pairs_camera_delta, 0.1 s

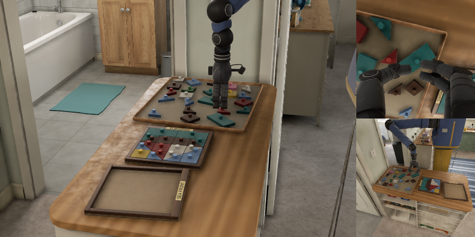R 163 -51 1796, 2 91 41, -16 41 -90, 17, tips 0 -21 159, 15 19 160, -15 19 160. Base. Camera 777, -2 -91 -42

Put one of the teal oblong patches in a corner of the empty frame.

position x=+2 y=+12 z=+4 thumb thumb_x=+0 thumb_y=-1 thumb_z=+0 index index_x=+0 index_y=+0 index_z=+0 middle middle_x=+0 middle_y=+0 middle_z=+0 | base forward=+0 left=+0 turn_left=+0.0
